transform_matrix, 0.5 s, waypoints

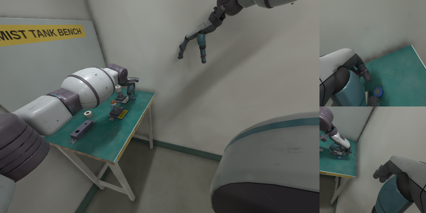R 517 -658 1104, 0 0 -100, 100 0 0, 119, tips 21 -14 152, 30 130 154, 6 130 155. L 826 -439 833, 3 -4 -100, -66 75 -5, 22, tips 24 -29 133, 25 -87 135, 9 -55 93. Base. Camera 232 -65 1251, 52 -60 -61, -75 -66 0
right matrix: 0.000 1.000 0.000 0.517 1.000 0.000 -0.001 -0.658 -0.001 0.000 -1.000 1.104; gripper: 0.119; thumb: 0.021 -0.014 0.152; index: 0.030 0.130 0.154; middle: 0.006 0.130 0.155
left matrix: -0.748 -0.663 0.029 0.826 -0.664 0.747 -0.037 -0.439 0.002 -0.047 -0.999 0.833; gripper: 0.022; thumb: 0.024 -0.029 0.133; index: 0.025 -0.087 0.135; middle: 0.009 -0.055 0.093
base: 0.000 0.000 0.000

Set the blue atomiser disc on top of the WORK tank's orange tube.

right matrix: 0.000 1.000 0.000 0.517 1.000 0.000 0.000 -0.658 0.000 0.000 -1.000 1.104
left matrix: -0.748 -0.663 0.029 0.831 -0.664 0.747 -0.037 -0.447 0.003 -0.047 -0.999 0.799; index: 0.025 -0.087 0.136
